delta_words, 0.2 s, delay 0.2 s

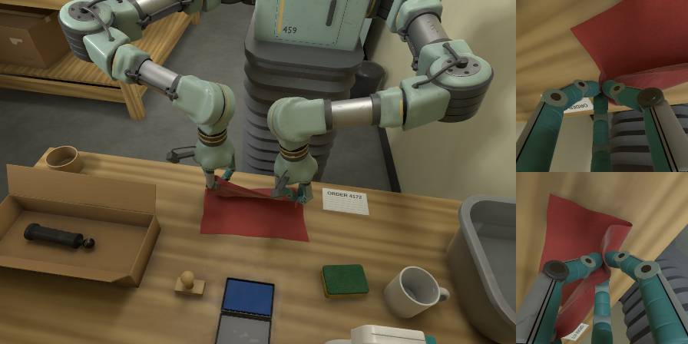R -70 583 467, 0 100 0, 17 0 99, 4, tips 0 -8 147, 9 6 148, -9 6 148. L 134 582 433, 21 98 -2, -98 21 -2, 5, tips 0 9 147, 8 -7 147, -9 -7 147. Camera 676, 5 75 65, 100 -6 0

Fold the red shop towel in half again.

R left 2 down 32 near 30 close 4t500501498i497498499m503498499 L left 1 down 34 near 32 tipaway 0 close 4t500495498i501502500m500502499
